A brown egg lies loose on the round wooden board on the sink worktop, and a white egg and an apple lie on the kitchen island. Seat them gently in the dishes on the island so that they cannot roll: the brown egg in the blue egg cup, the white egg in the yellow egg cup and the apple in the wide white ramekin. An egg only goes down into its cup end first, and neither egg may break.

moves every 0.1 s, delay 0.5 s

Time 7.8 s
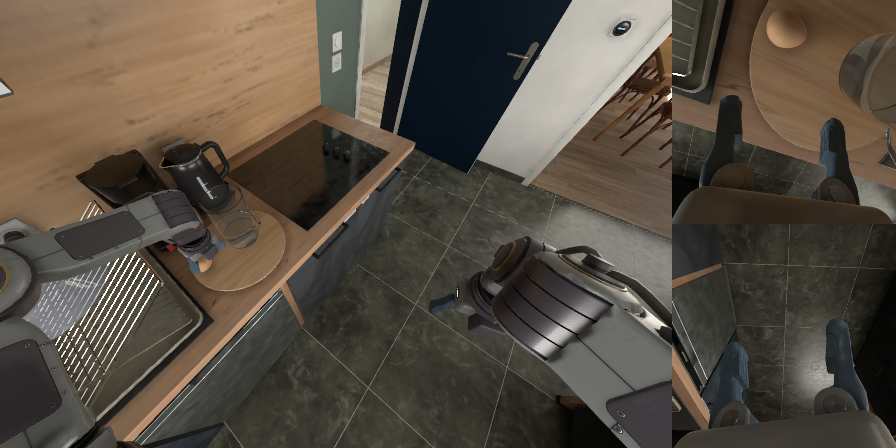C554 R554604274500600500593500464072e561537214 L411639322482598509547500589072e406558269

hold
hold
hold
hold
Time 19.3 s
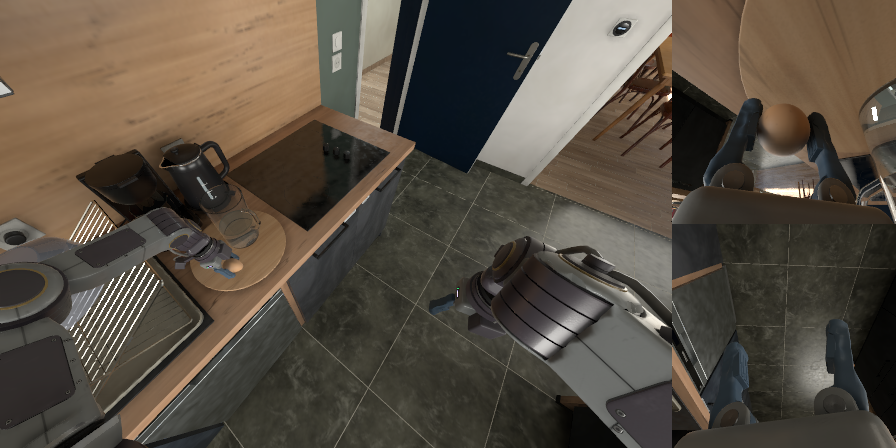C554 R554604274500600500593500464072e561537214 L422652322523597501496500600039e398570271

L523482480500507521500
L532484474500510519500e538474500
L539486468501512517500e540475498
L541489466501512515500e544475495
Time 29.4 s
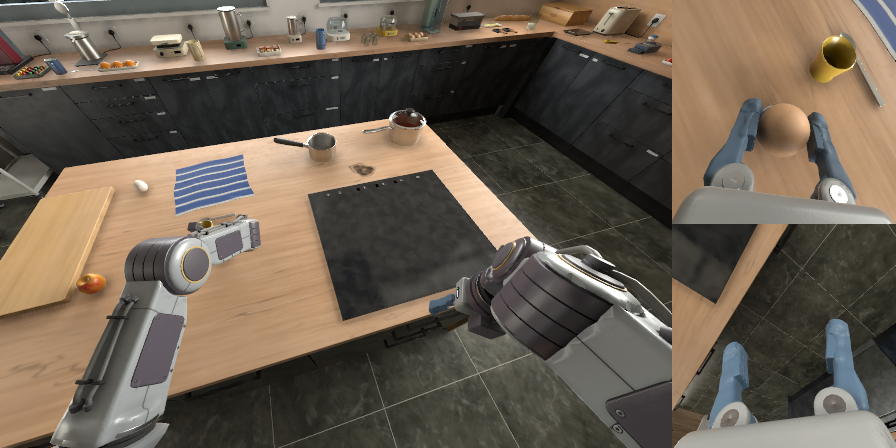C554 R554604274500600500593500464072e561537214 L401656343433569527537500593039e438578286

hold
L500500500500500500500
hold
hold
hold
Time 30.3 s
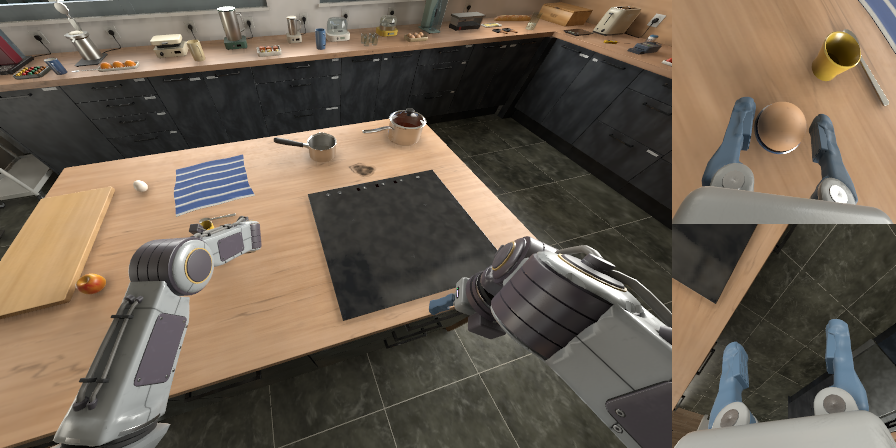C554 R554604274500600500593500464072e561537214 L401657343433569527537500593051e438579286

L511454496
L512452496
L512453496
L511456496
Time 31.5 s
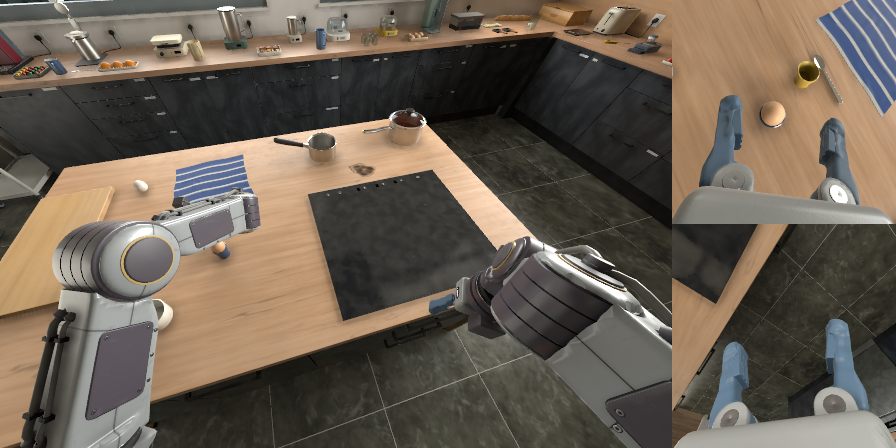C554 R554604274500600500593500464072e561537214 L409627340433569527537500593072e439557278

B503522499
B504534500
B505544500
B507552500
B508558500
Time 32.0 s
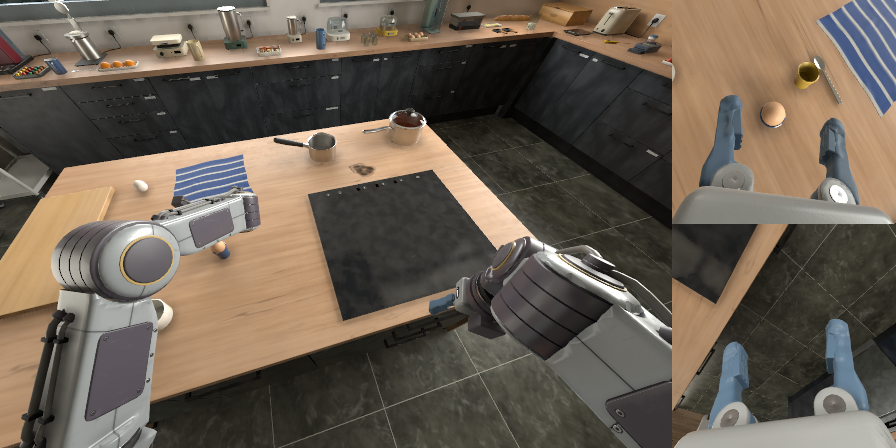C554 R554604274500600500593500464072e560537215 L409627340433569527537500593072e438557279

B509562500
B509564500
B509564499
B508562499
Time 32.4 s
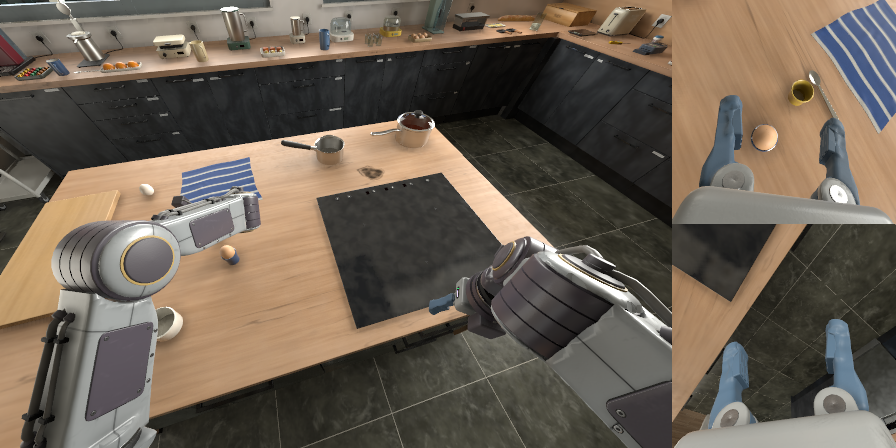C554 R554604274500600500593500464072e558537216 L409627340433569527537500593072e436557280

B507558500
B507551500
B506542500
B505532500
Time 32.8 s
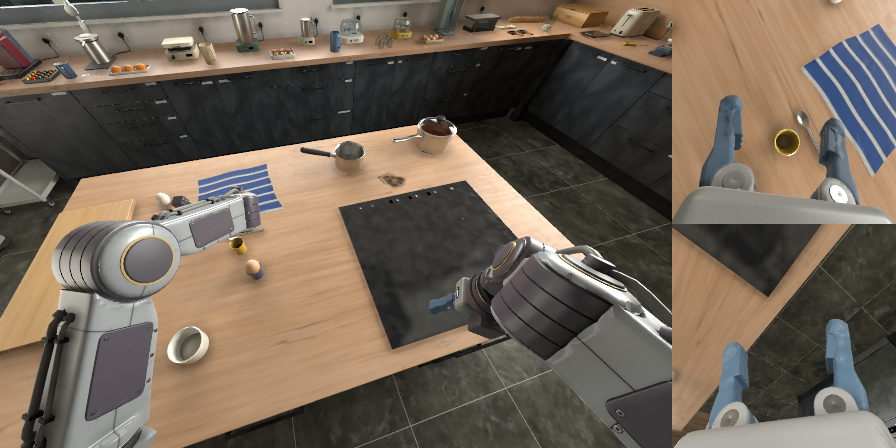C554 R554604274500600500593500464072e558537216 L409627340433569527537500593072e436557280

B503522500
B501511500
B501506500
B504512500
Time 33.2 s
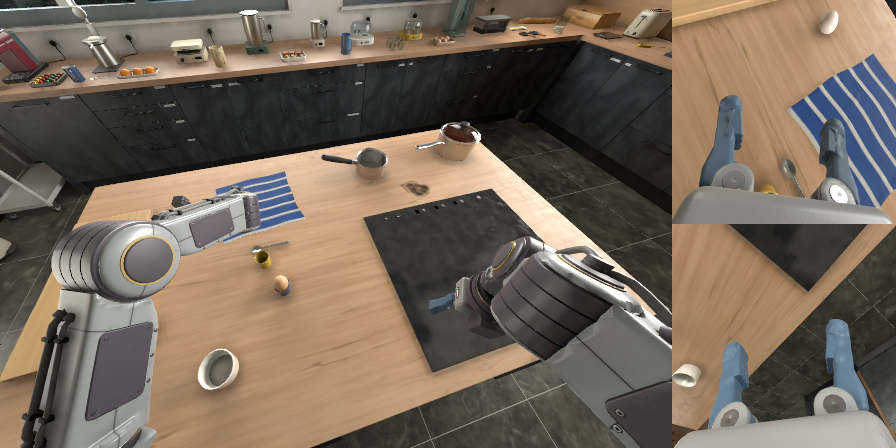C554 R554604274500600500593500464072e561537214 L409627340433569527537500593072e439557278

B508525500
B511537500
B514547500
B516554501
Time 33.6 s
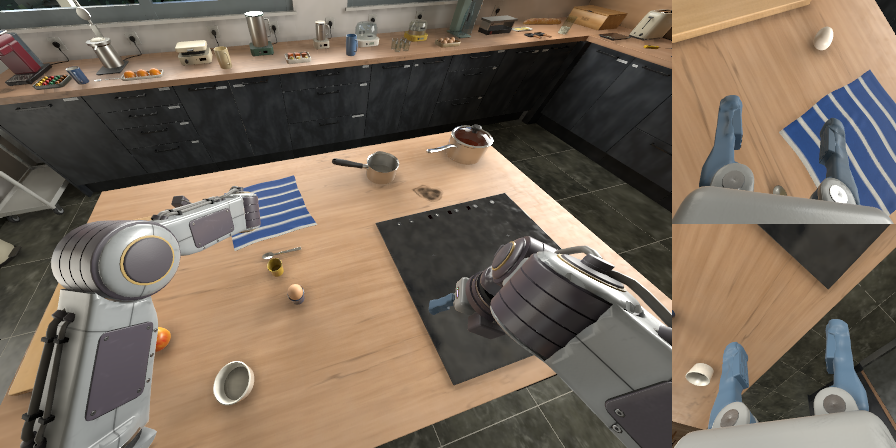C554 R554604274500600500593500464072e561537214 L409627340433569527537500593072e439557278

B518559501
B518561501
B518561500
B517558500
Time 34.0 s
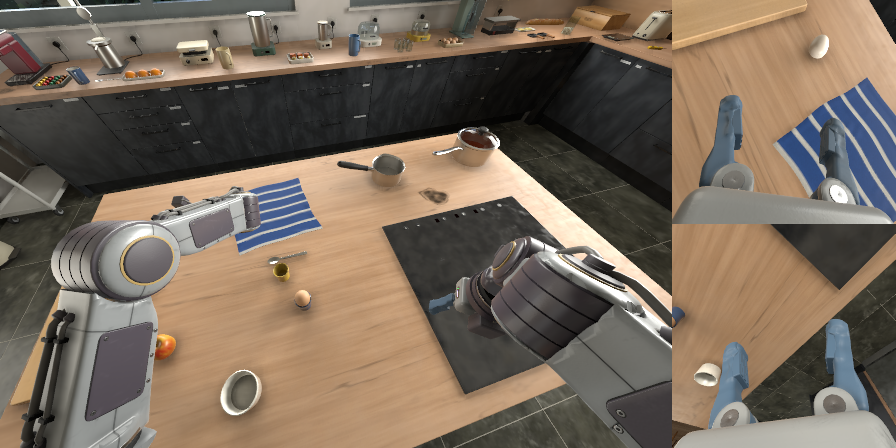C554 R554604274500600500593500464072e558537216 L409627340433569527537500593072e437557280

B516552500
B514543501
B510534501
B507523500
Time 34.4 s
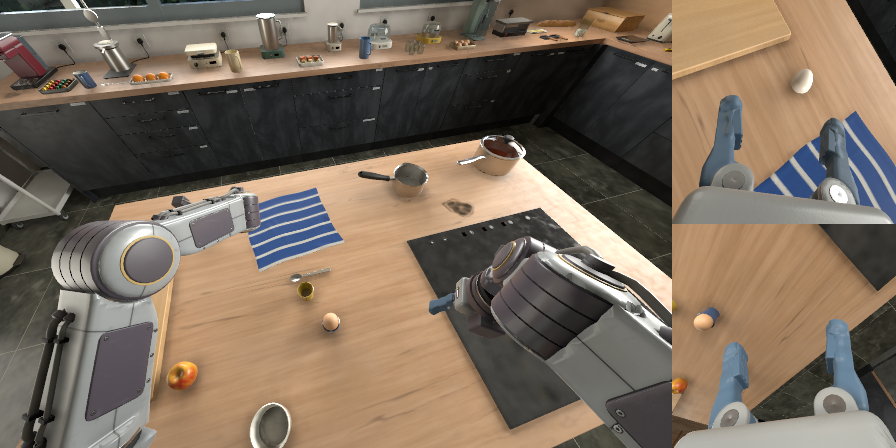C554 R554604274500600500593500464072e558537216 L409627340433569527537500593072e436557280

B503511500
hold
hold
hold
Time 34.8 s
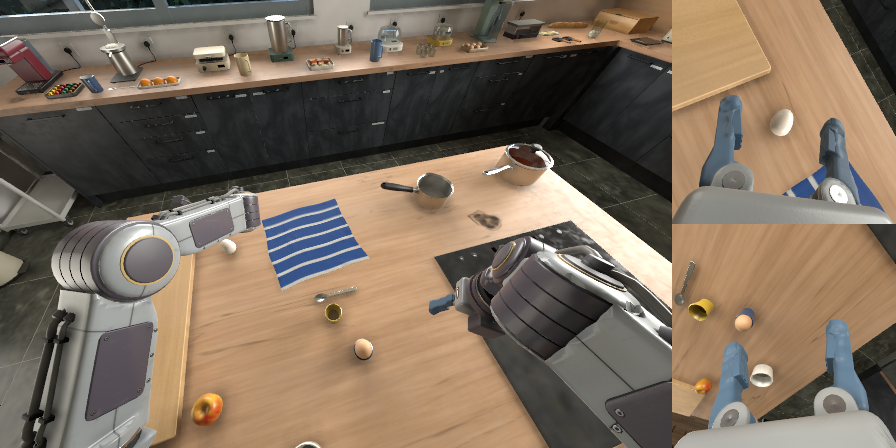C554 R554604274500600500593500464072e559537215 L409627340433569527537500593072e438557279

hold
hold
L506511499499503497500
L513522498497507494500
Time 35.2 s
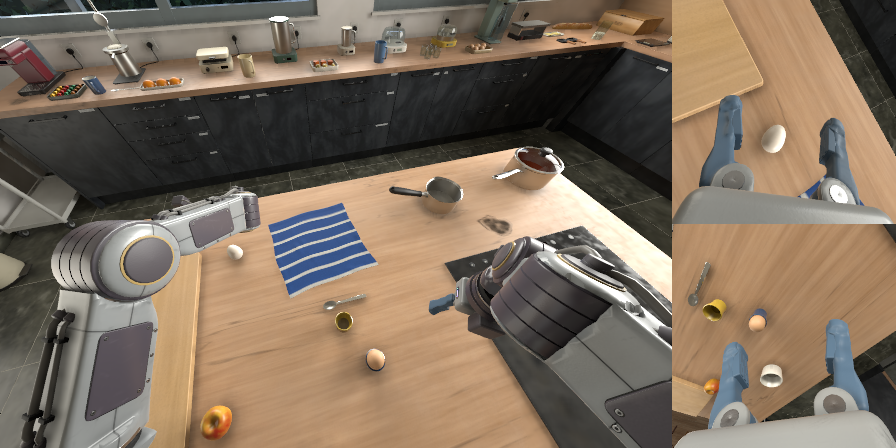C554 R554604274500600500593500464072e561537214 L409627340433569527537500593072e439557278

L520534496496511491500
L523540496495513490500
L524542496494514489500
L523541496494514490500
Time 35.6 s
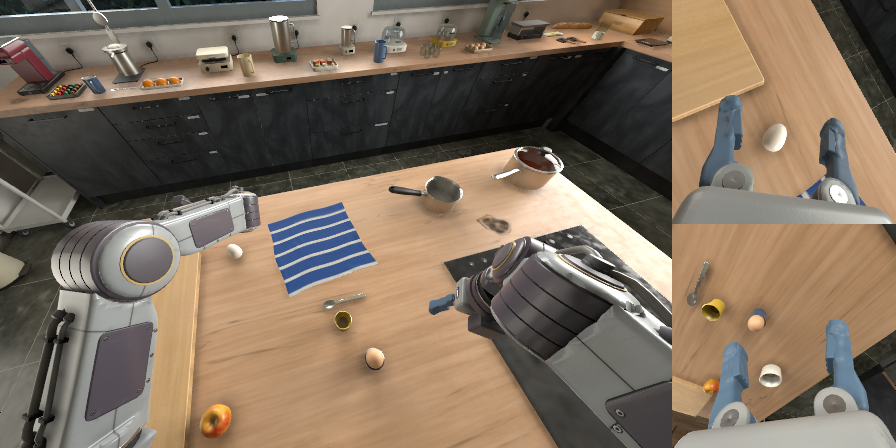C554 R554604274500600500593500464072e561537214 L409627340433569527537500593072e439557278

L521536496494512491500
L517529496495509493500
L511518498497506495500
hold
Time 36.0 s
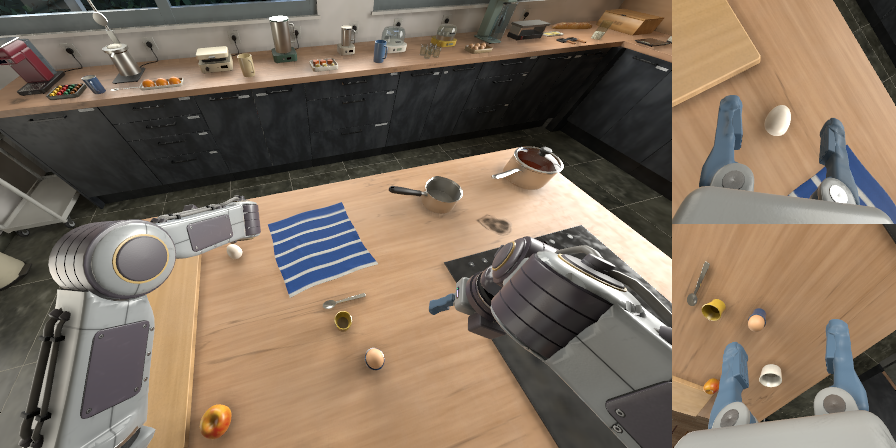C554 R554604274500600500593500464072e561537214 L416639339444577531549500587072e436560280

hold
hold
hold
L490510501500501500500
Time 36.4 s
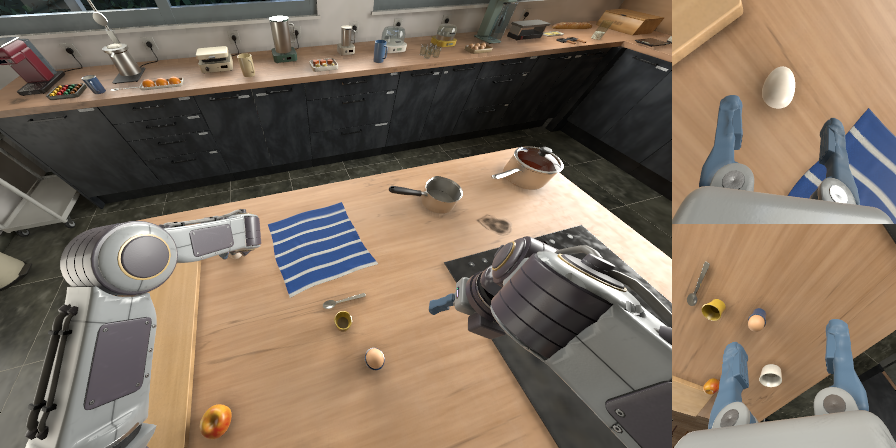C554 R554604274500600500593500464072e561537214 L423651338457584533561501579072e434563281

L481521502500503500500
L477531506
L480533509
L486530510
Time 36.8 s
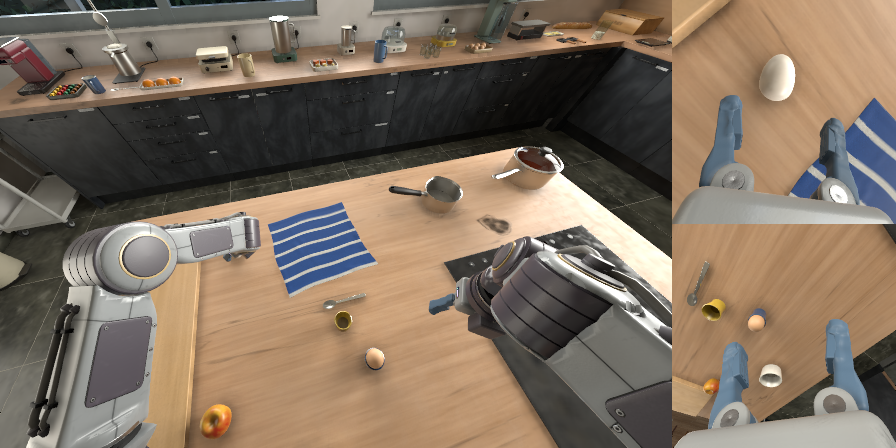C554 R554604274500600500593500464072e561537214 L424653338459585533562500578072e434563281

L489524508
L493514505
hold
hold
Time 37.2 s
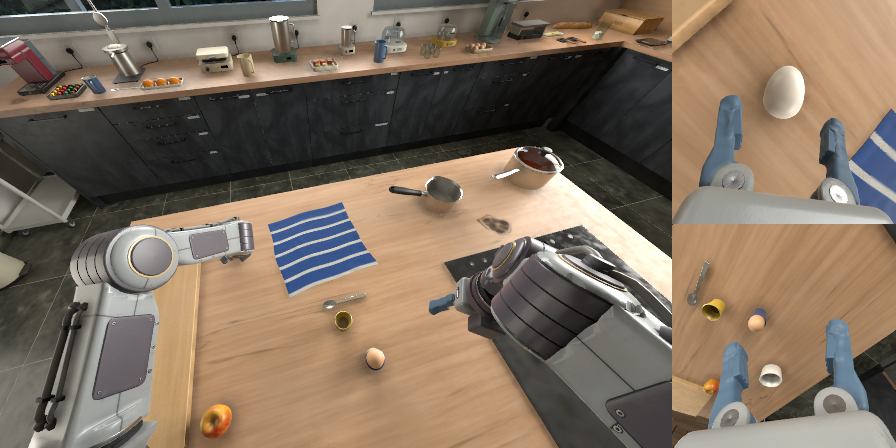C554 R554604274500600500593500464072e561537214 L417662340459585534564500577072e431570284

L500500500500500500466
hold
hold
hold
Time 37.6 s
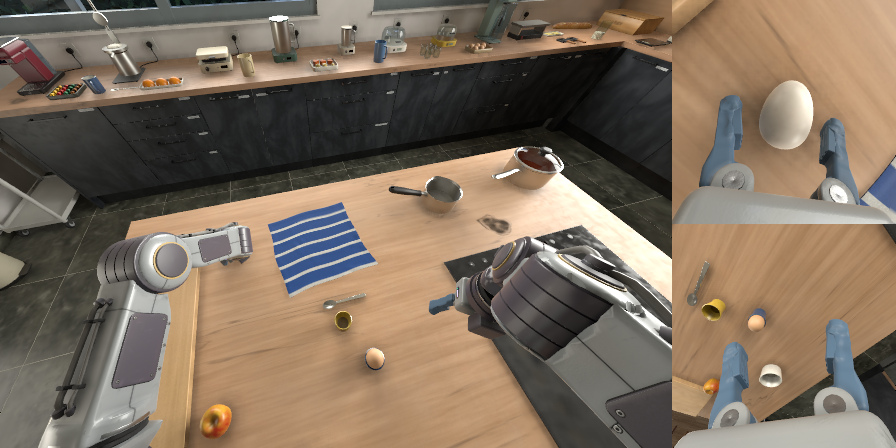C554 R554604274500600500593500464072e561537214 L414668342459585534564500577072e431576285

hold
hold
hold
hold
L500500500500500500497
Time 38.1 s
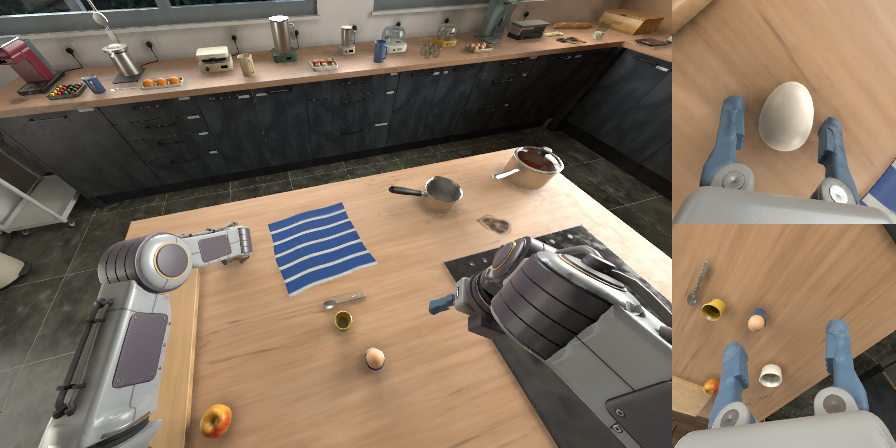C554 R554604274500600500593500464072e561537214 L414668342459585534564500577060e431576285

hold
hold
hold
hold
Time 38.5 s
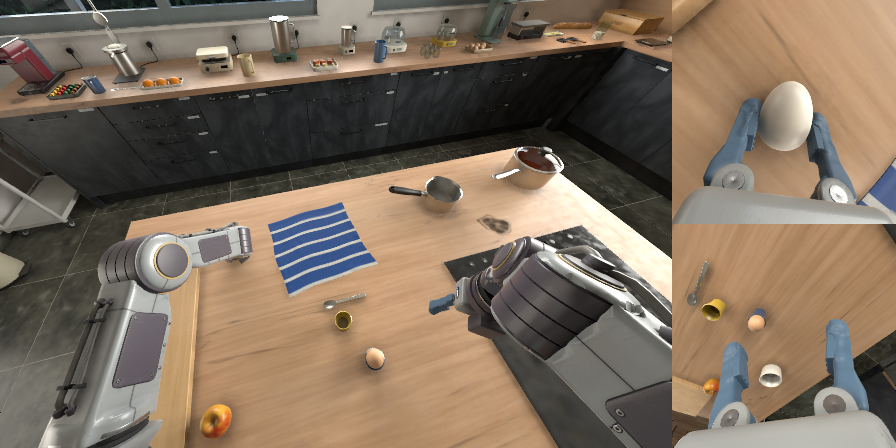C554 R554604274500600500593500464072e561537214 L414668342459585534564500577040e431576285

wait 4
L506492497499501499500
L514485493497502496500
L529485485493503492500
L543492478489504488500
L553497473487505486500
L556499471486506485500
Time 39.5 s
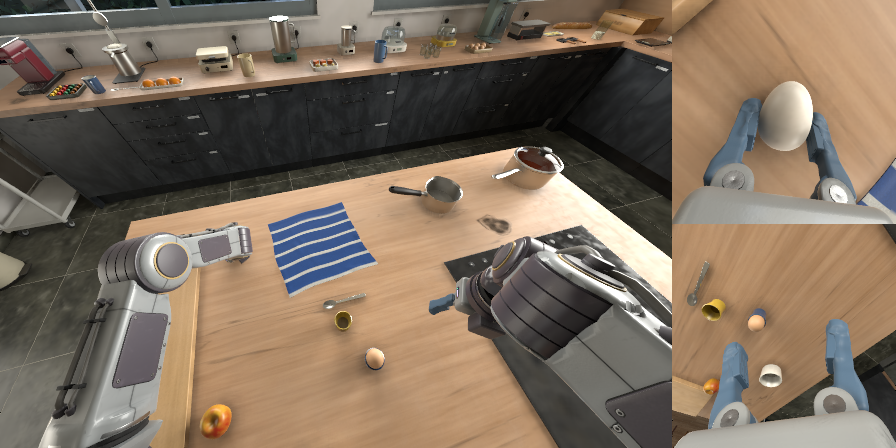C554 R554604274500600500593500464072e561537214 L414668342459585534564500577040e431575285

L556499470486506485500
L556500470485506486500
L557499470485506486500
L557499470484506486500
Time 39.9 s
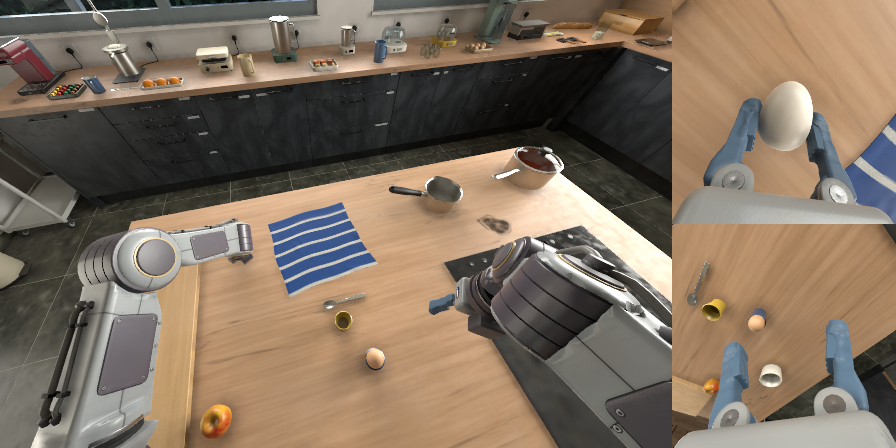C554 R554604274500600500593500464072e561537214 L425664336470591527567500574040e430568283

L557498470484506486500
L556496470484506486500
L556491470484506486500
L555487470484506487500
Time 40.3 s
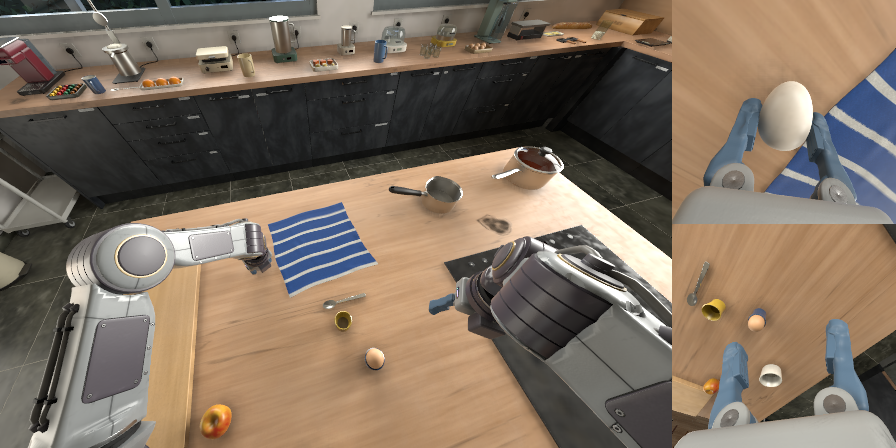C554 R554604274500600500593500464072e561537214 L445663326488598513572500569040e432566282

L553482471484506488500
L551477472484506489500
L549473474485506489500
L546472475486505490500
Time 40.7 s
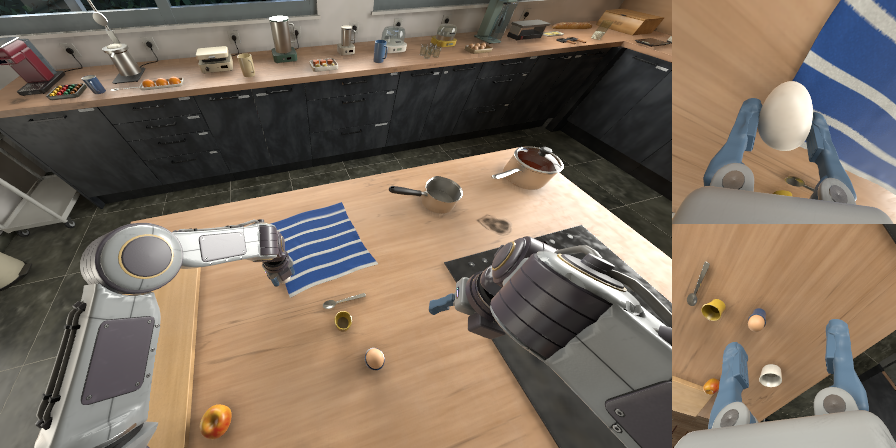C554 R554604274500600500593500464072e561537214 L465662315504600495577500563040e435566283

L540474478487504491500
L532478482489504493500
L520486489493503495500
L510494495
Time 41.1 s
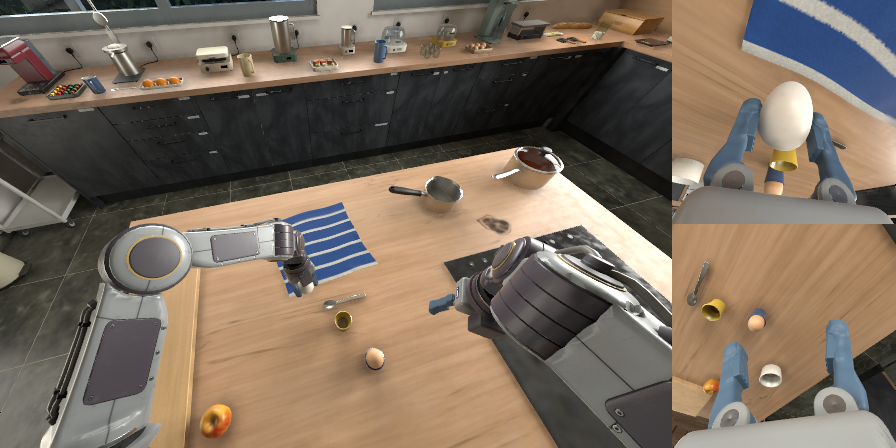C554 R554604274500600500593500464072e561537214 L483656305517595475582500558040e439566283

hold
hold
L500500500
L500500499499499500500
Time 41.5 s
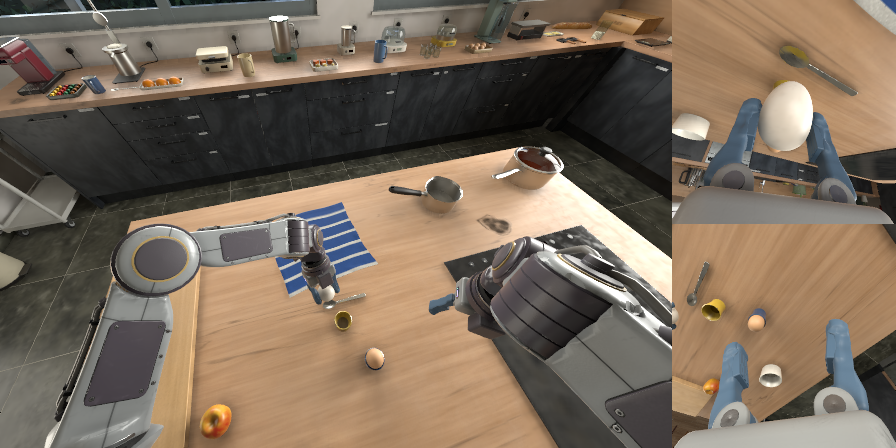C554 R554604274500600500593500464072e561537214 L497647297524589461585500553040e443566282

L502500496495499497500
L505501492490500494500
L507502488486500491500
L509502486483500489500
L509502485481500488500
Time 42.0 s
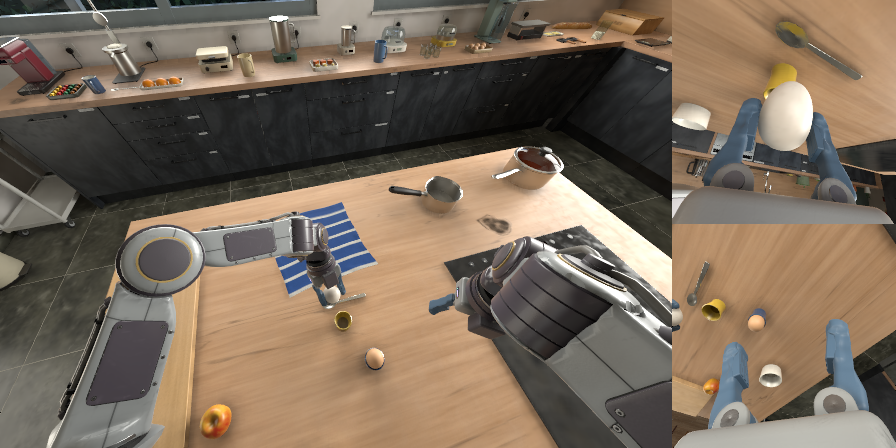C554 R554604274500600500593500464072e561537214 L498646297525588459585500552040e443566283

L509502485481500488500
L509502485481500488500
L509502486481500488500
L508502486481500488500
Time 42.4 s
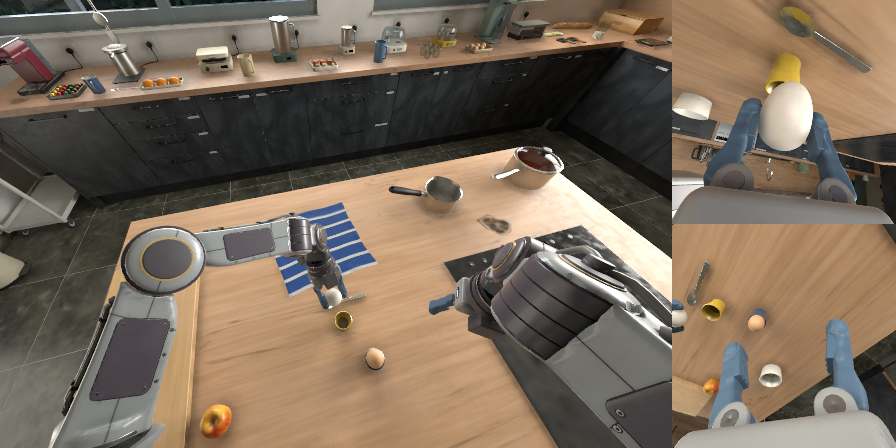C554 R554604274500600500593500464072e561537214 L500647294530582451585500553040e441570284

L508503487482500489500
L506512489486500491500
L504522492490500494500
L502525496
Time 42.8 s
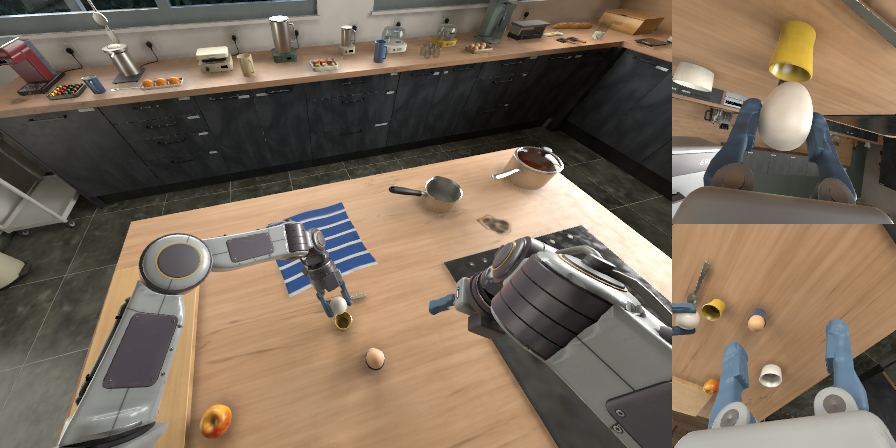C554 R554604274500600500593500464072e561537214 L503647288542560432585500552040e438583287

L501521498
L500513500
L500506500
hold
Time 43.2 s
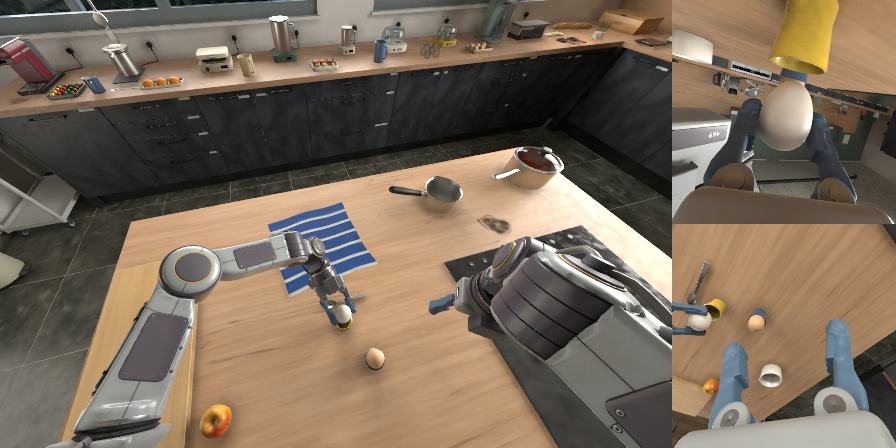C554 R554604274500600500593500464072e561537214 L506649284547542422585500552040e438592287

hold
hold
L500500500500499500512
hold
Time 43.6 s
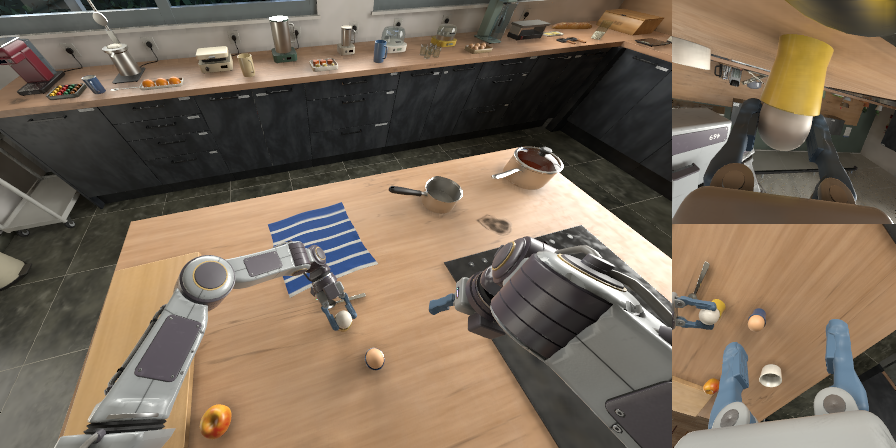C554 R554604274500600500593500464072e561537214 L506657283548537421585500552040e440599287

hold
hold
hold
hold
L498492503500500500521
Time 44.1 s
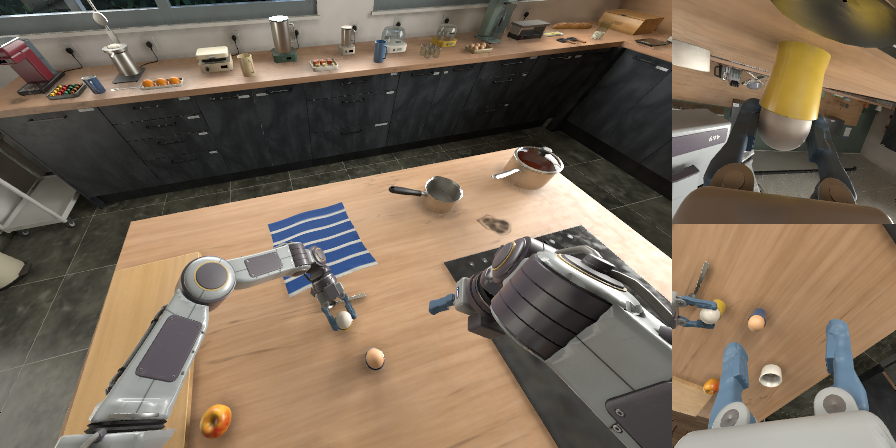C554 R554604274500600500593500464072e561537214 L506657283549537421585500553040e440599287

L496478507
L492462513
L490451517
L489447518
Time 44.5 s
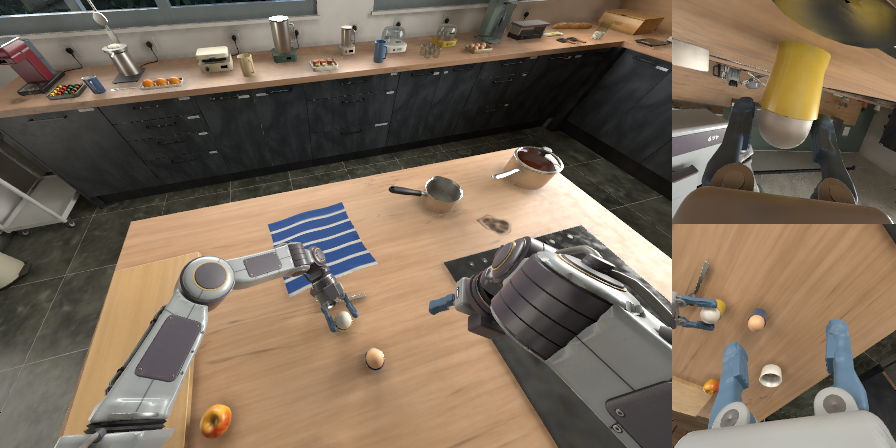C554 R554604274500600500593500464072e561537214 L506657283549537421585500553052e440599287

L489448517
L491459513
L495476508
hold
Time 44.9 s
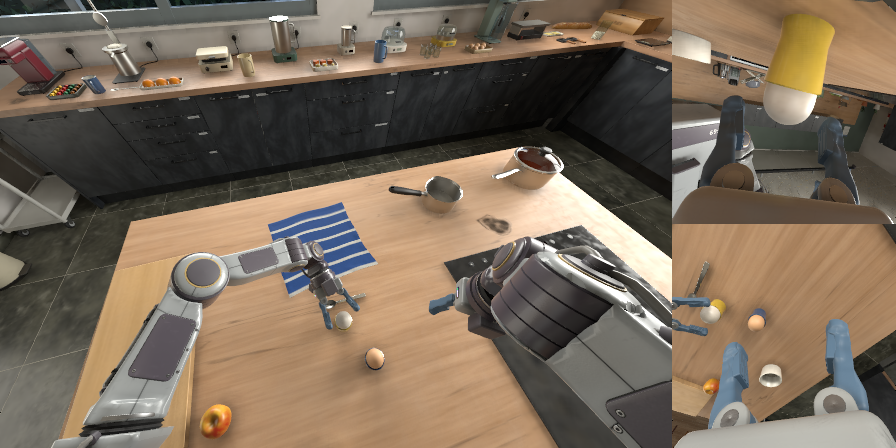C554 R554604274500600500593500464072e561537214 L504648286549537421585500553072e436592287

hold
hold
B499499501
B493496506
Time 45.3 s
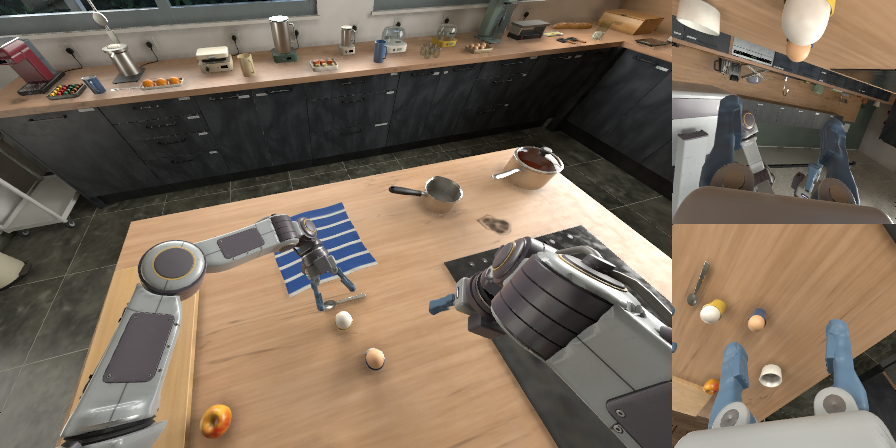C554 R554604274500600500593500464072e561537214 L501631292549537421585500553072e433584287

B482490517
B471482529
B462474539
B455469546
B450468550
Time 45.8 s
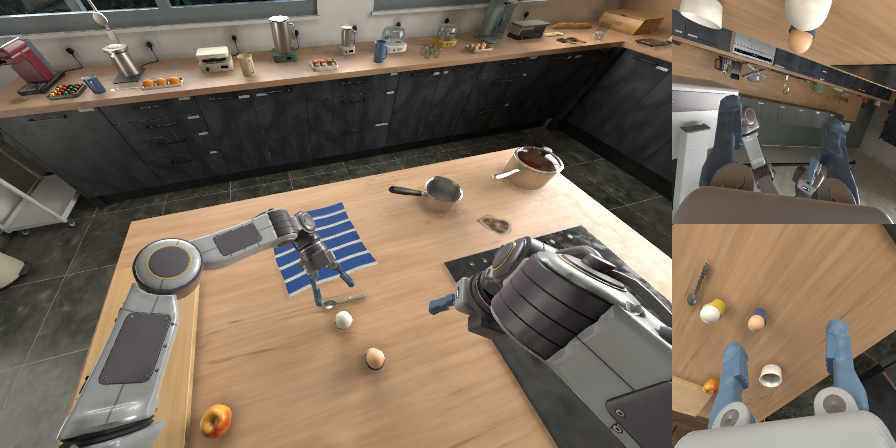C554 R554604274500600500593500464072e561537214 L501630292549537421585500553072e433584286

B449470551
B452473547
B458478540
B468483531
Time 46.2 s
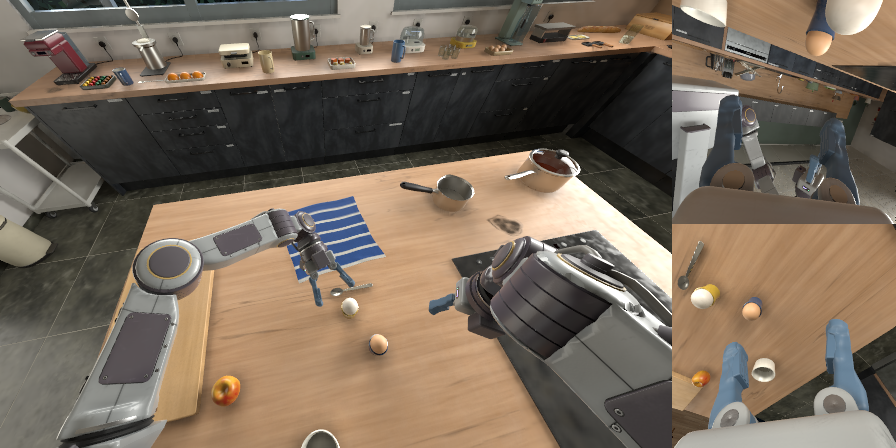C554 R554604274500600500593500464072e561537212 L501630292549537421585500553072e432584283

B480489521
B492495509
hold
hold
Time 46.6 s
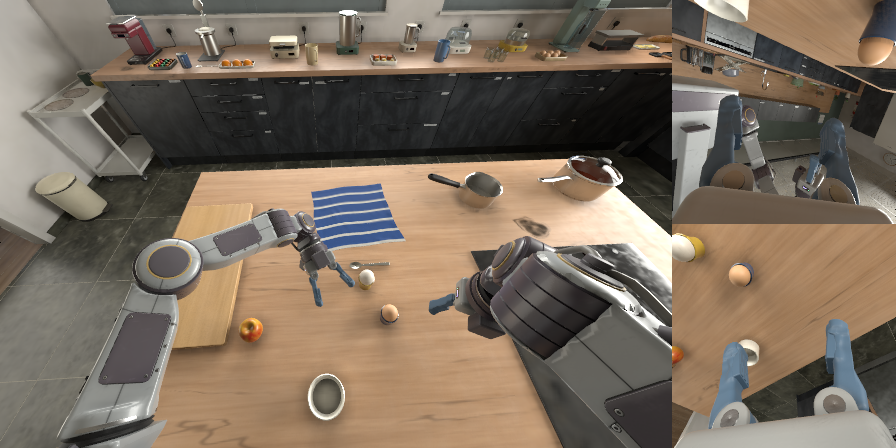C554 R554604273500600500593500464072e561537213 L501630292549537421585500553072e432584284

hold
hold
hold
L492503501505500503500
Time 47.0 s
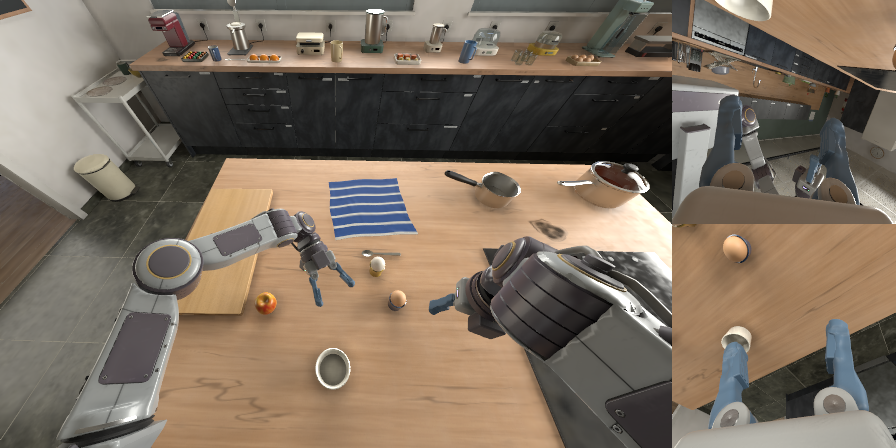C554 R554604274500600500593500464072e561537214 L501630292549537421585500553072e433584287

L484505501509500506500
L476508502514500508500
L472509503516500510500
L470509503517501511500
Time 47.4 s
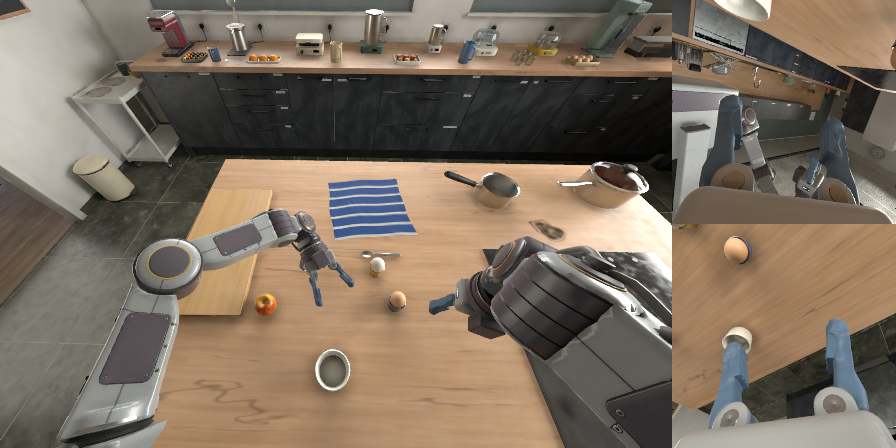C554 R554604274500600500593500464072e561537214 L501630292549537421585500553072e433584287

L469509503518501511500
L469509503518501511500
L469509503518501511500
L469509504518500512500
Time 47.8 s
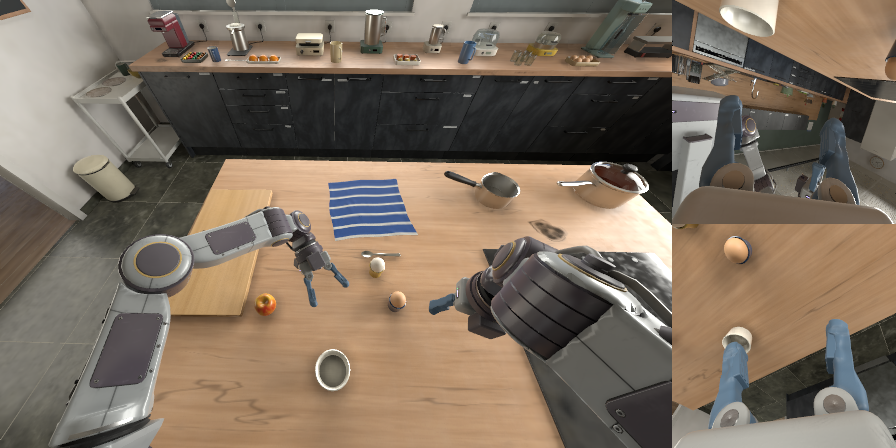C554 R554604274500600500593500464072e561537214 L495632293546549426585500553072e430576285

L469509504518500512500
L469509504518501512500
L469508503517501512500
L469508504517501511500
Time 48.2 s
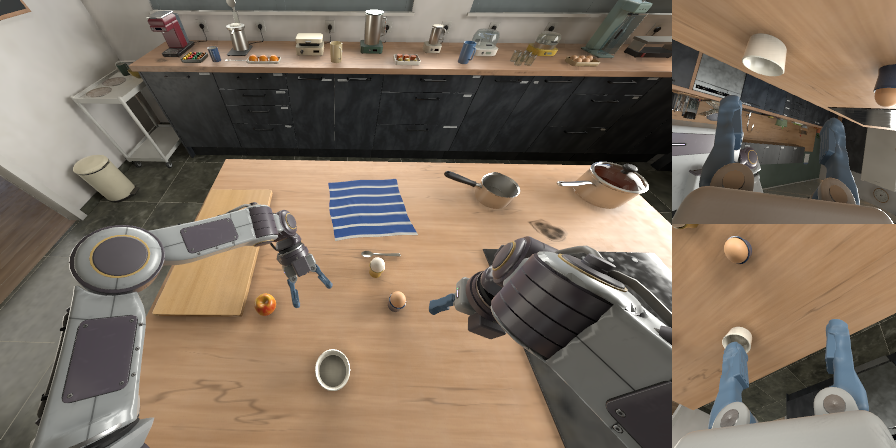C554 R554604274500600500593500464072e561537214 L484636294538569439585499553072e426565281

L469508504518501511500
L469508504518501511500
L469507504518500511500
L470507503517500511500
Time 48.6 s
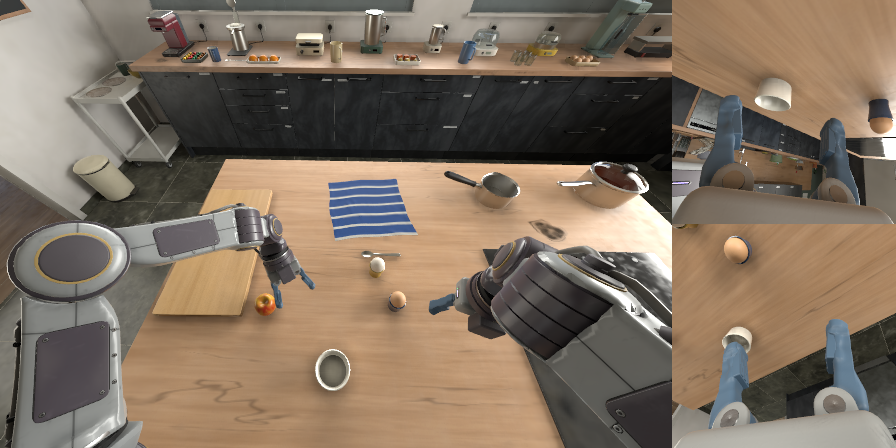C554 R554604274500600500593500464072e561537214 L473639295527586456585500552072e423557276

L471507503516500511500
L475506503514500510500
L479505503512500508500
L487503502508501505500
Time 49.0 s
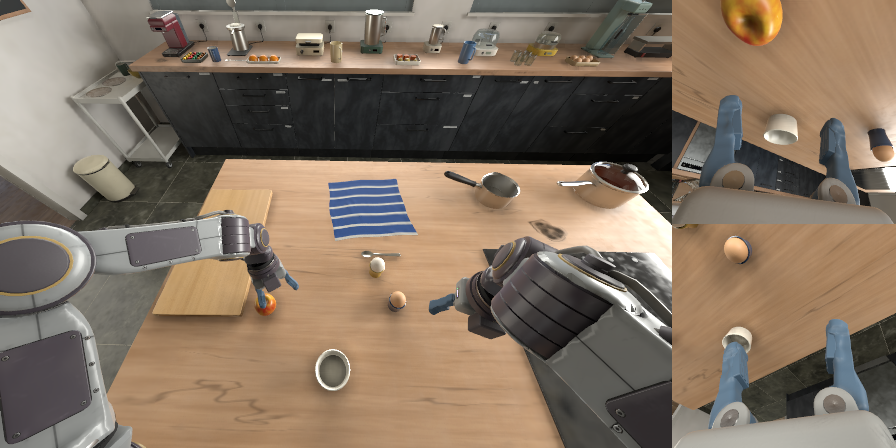C554 R554604274500600500593500464072e561537214 L462642296515596476586500552072e421551271

hold
L499500500
hold
hold
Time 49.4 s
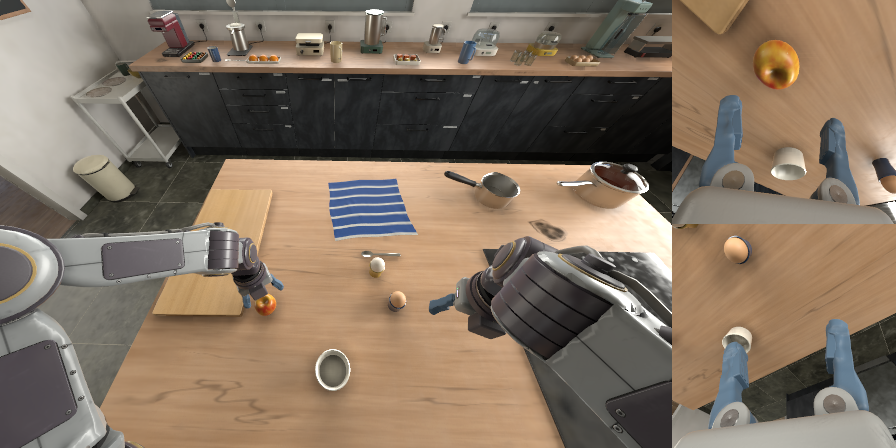C554 R554604274500600500593500464072e561537214 L452644297503600495585500552072e420548268

L500513499
L499526498
L499535498
L499536498
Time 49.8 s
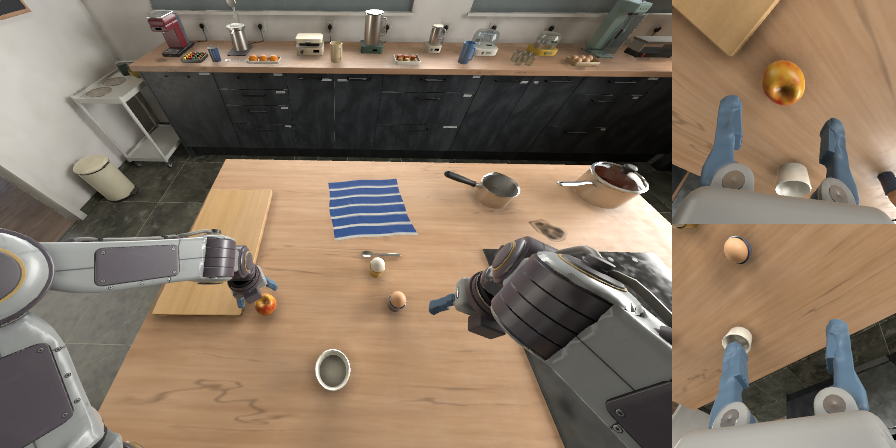C554 R554604274500600500593500464072e561537214 L449645298500600500586500551072e420547268

L500531499
L500524499
L500514500
hold
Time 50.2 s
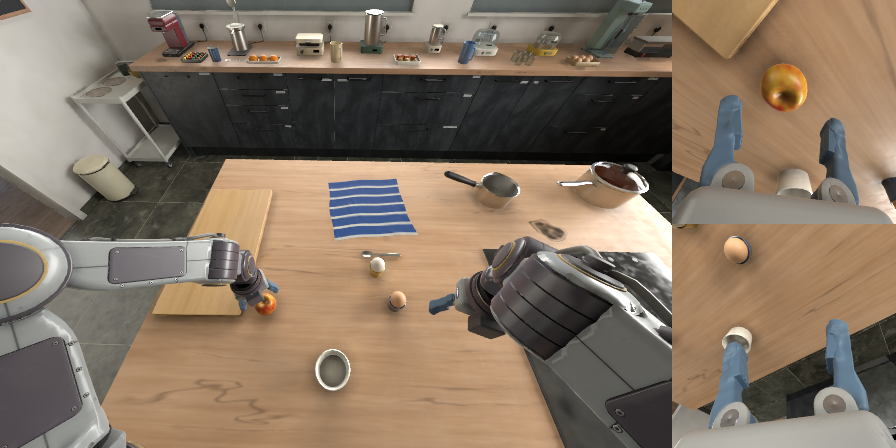C554 R554604274500600500593500464072e561537214 L449652297500600500586501551072e421551272

hold
L500500500500499500480
hold
L500500500500500500500
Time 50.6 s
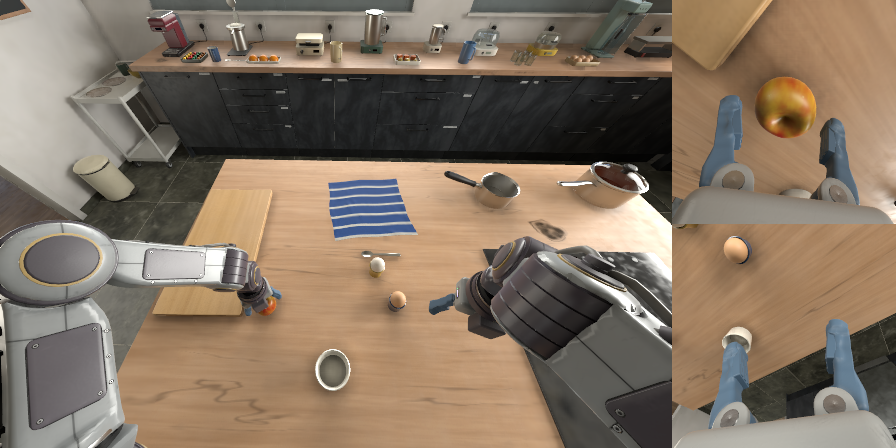C554 R554604274500600500593500464072e561537214 L449662297500600500586501551072e423557276

hold
hold
hold
L500500500500500500494
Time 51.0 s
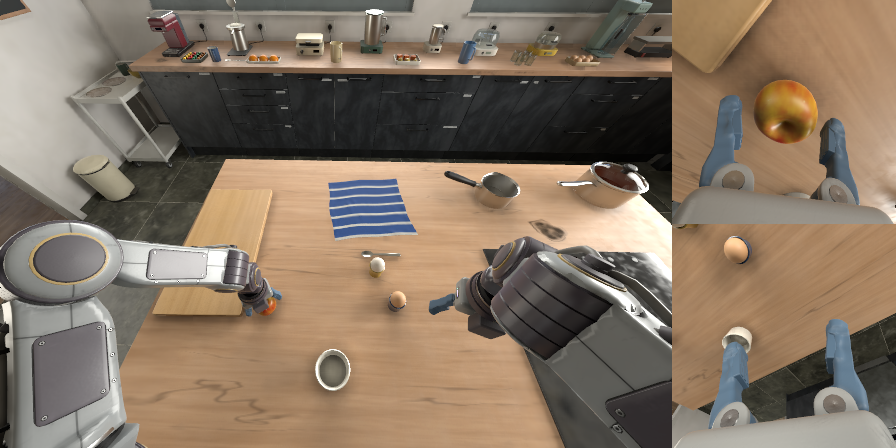C554 R554604274500600500593500464072e561537214 L449662297500600500585500552072e423557276

hold
hold
L500485500
L500469500500501500500
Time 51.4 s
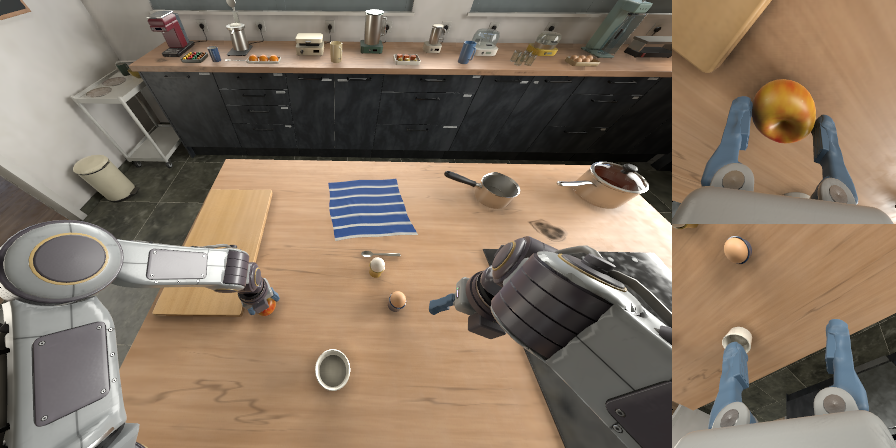C554 R554604274500600500593500464072e561537214 L449662297500600500586500552055e423557276

L500453500500505500500
L502446499500510500500
L509447494500515500500
L518456487500516500500e501476476
